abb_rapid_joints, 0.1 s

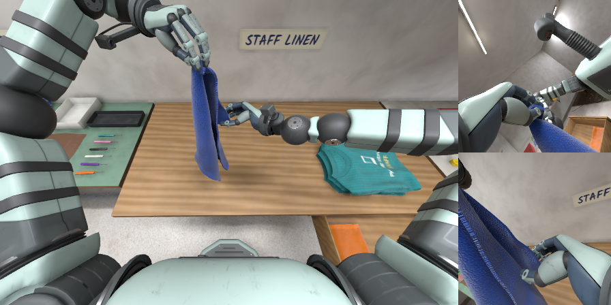R joints 130 45 50 128 -2 18 10, 470 16 1199, -3 94 -34, 100 3 0, 25, tips 13 20 104, 18 58 105, 3 59 105, -11 58 102. L joints 116 31 98 64 47 -93 -109, 421 59 1374, -39 -56 -73, 44 59 -68, 0, tips 12 -40 102, 19 -47 106, 3 -49 106, -11 -41 102. Torso joints 794. Base. Head 0 55. Camera 127 0 1517, 57 0 -82, 0 -100 0
T_ROB_R: MoveAbsJ [129.7,44.5,49.7,127.9,-2.5,17.7,9.5], vmax, fine, tool0;
T_ROB_R: g_MoveTo 25.4;
T_ROB_R: Set_thumb [12.6,20.5,104.3];
T_ROB_R: Set_index [17.8,57.8,105.2];
T_ROB_R: Set_middle [3.1,59.0,104.9];
T_ROB_R: Set_ring [-10.9,57.9,102.4];
T_ROB_L: MoveAbsJ [116.3,30.5,97.7,64.3,46.7,-93.4,-109.1], vmax, fine, tool0;
T_ROB_L: g_MoveTo 0.0;
T_ROB_L: Set_thumb [11.6,-40.0,101.9];
T_ROB_L: Set_index [18.5,-46.6,105.5];
T_ROB_L: Set_middle [2.6,-49.0,105.8];
T_ROB_L: Set_ring [-10.7,-41.2,102.1];
Set_torso [794.5];
Set_base [0.0,0.0,0.0];
Set_head [0.0,55.0];

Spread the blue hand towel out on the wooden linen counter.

T_ROB_R: g_MoveTo 16.1;
T_ROB_R: Set_thumb [13.6,30.5,102.3];
T_ROB_R: Set_index [17.8,52.9,104.2];
T_ROB_R: Set_middle [3.1,57.0,104.9];
T_ROB_L: MoveAbsJ [116.4,30.5,97.7,64.3,46.7,-93.5,-109.1], vmax, fine, tool0;
T_ROB_L: Set_thumb [15.9,-60.4,90.7];
T_ROB_L: Set_index [16.5,-30.0,98.2];
T_ROB_L: Set_middle [3.9,-38.2,100.6];
T_ROB_L: Set_ring [-10.7,-41.8,102.0];
Set_head [0.0,54.9];
